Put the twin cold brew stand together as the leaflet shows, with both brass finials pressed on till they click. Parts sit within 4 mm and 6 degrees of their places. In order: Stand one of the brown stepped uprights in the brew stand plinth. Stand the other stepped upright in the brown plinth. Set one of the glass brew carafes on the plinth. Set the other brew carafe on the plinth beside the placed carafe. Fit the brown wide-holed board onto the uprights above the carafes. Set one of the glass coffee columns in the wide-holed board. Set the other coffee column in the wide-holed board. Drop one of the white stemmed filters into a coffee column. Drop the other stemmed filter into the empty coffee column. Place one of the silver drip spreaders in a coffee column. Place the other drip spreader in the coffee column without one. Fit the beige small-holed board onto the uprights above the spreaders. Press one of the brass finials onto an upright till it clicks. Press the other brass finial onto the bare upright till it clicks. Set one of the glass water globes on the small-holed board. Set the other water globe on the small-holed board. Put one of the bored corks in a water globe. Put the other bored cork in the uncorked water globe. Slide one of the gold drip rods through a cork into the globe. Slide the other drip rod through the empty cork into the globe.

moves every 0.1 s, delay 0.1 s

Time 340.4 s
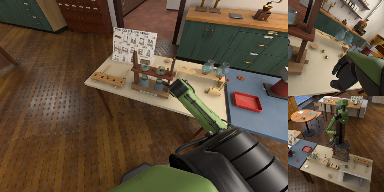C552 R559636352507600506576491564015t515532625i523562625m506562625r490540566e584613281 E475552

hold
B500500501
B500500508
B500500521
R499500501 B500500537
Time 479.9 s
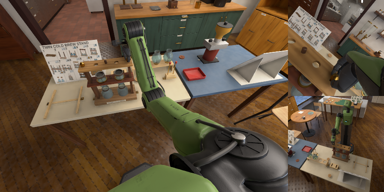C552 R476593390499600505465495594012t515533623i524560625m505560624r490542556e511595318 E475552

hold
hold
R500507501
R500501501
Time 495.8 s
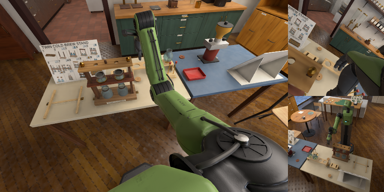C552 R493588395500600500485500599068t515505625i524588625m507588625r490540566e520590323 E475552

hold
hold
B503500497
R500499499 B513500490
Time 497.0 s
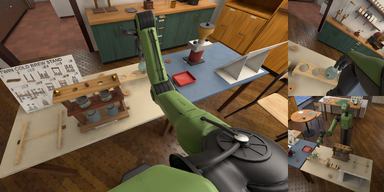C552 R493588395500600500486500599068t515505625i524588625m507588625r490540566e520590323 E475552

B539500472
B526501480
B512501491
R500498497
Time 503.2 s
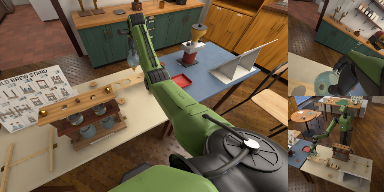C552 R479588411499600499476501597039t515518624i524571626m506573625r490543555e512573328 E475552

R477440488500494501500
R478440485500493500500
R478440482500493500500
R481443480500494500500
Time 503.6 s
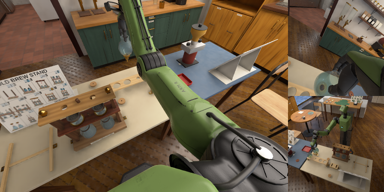C552 R470564405498600499467500594039t515518624i524571626m506573625r490543555e505557329 E475552

R483448480500494500500
R488459484500495499500
R492471488500496499500
R496486493
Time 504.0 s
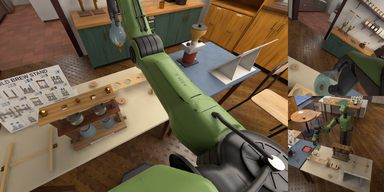C552 R465546399499600499460501592039t515518624i524571626m506573625r490543555e502544328 E475552

hold
hold
hold
B499500501
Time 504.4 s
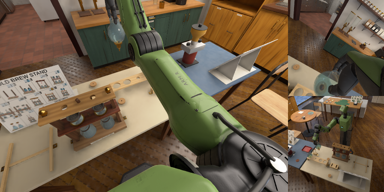C552 R465545398499600499460501591039t515518624i524571626m506573625r490543555e501544328 E475552

B493500505
B482500512
B468499521
R500495495 B455499530
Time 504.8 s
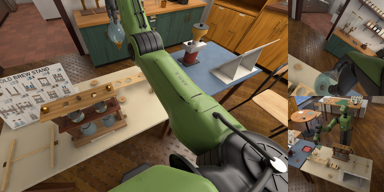C552 R465546398499600498460501591039t515518624i524571626m506573625r490543555e502543326 E475552

B445498536
B439498540
B436497543
R501500500 B436497543
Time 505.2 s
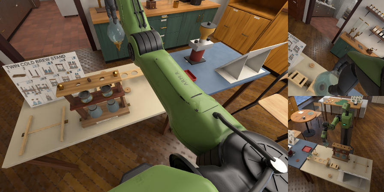C552 R464545398499600499460501591039t515518624i524571626m506573625r490543555e501543328 E475552

B439498540
B444498535
B453498530
B465499523
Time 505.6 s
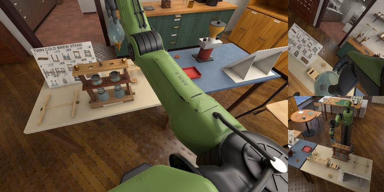C552 R464545398499600499459500591039t515518624i524571626m506573626r490543555e501544328 E475552

R499501502500500500500 B478499513
R500501503
Rt500520496
hold
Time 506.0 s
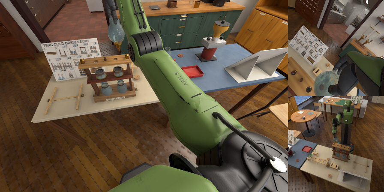C552 R464545398499600499460500591039t515518624i524571626m506573626r490543555e501544328 E475552

hold
R500498498
hold
hold
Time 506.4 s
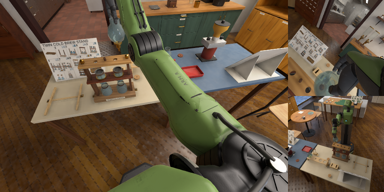C552 R464545398499600499460500591039t514518624i524571626m506573626r490543555e501544328 E475552

hold
hold
hold
R493500494500498500500 B500500500
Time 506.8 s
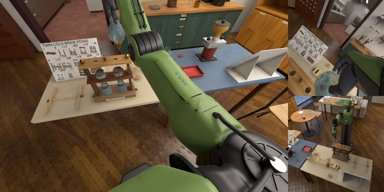C552 R464545398499600499460500591039t514518624i524571626m506573626r490543555e501544328 E475552

R485504490501496499500
R481514488501494499500
R483523489500495499500
R489526493500497500500
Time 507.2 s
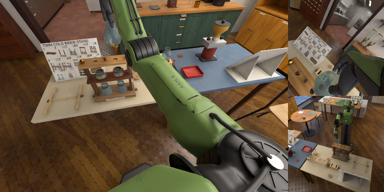C552 R458551394500600500453500588039t514518624i524571626m506573626r490543555e498550326 E475552

R495523496500498500500
R499518497
R500513498
R499507498t503520496i498490497
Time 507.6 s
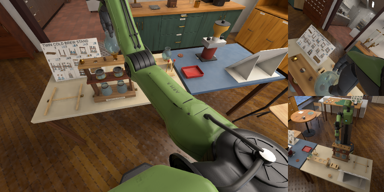C552 R457559393500600500452500588039t514518624i524571626m506573626r490543555e497559325 E475552

R499502499
hold
hold
R500500499500498499500
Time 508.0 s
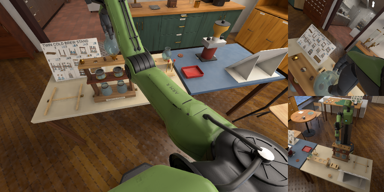C552 R457560393500600500452500587039t515518624i524571625m506573626r490543555e497559325 E475552

R498502499500497498500
R498504499
R499506500
R500507500
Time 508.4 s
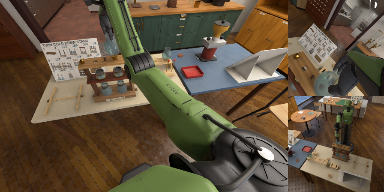C552 R456562393502600500449501586039t515518624i524571625m506573626r490543555e497560325 E475552

R501507499
R501506499
R500506499t500520496
R500506500
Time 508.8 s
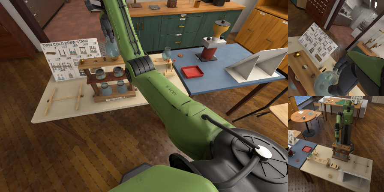C552 R456565393502600500449501586039t515518624i524571625m506573626r490543555e497563324 E475552

R500507499500499500500
hold
hold
R500499500500500500500
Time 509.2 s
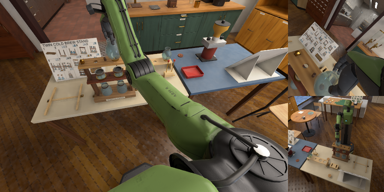C552 R456567393502600500449501586039t514518624i524571625m506573626r490543555e497565324 E475552

hold
R500500500t501515497i499493498m500492497
Rt500505499i500498499m500497499
Rt500499500i500501500m500501500
Rt500498500i500502500m500502500
Rt500497500i500503500m500503500
Rt500496500i500504500m500504500
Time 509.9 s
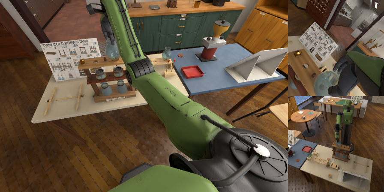C552 R456567393502600500449501586045t515515624i524574625m506575625r490543555e497565324 E475552

Rt500490500i500513500m500512500r500498505
Ri500513501m500512500r500499505
Ri500510500r500499505
Rr500499506
